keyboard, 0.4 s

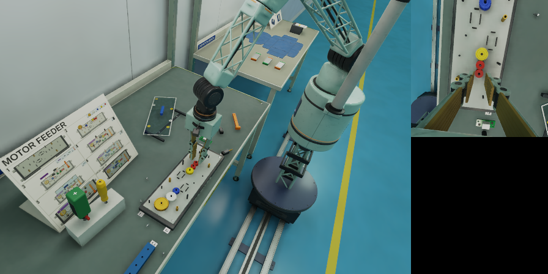R 74 836 766, -1 100 0, -87 0 49, 29. Base. Camera 1705, 9 68 73, 99 -13 0

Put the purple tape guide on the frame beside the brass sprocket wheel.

> d6 r10 w83 e4 x3
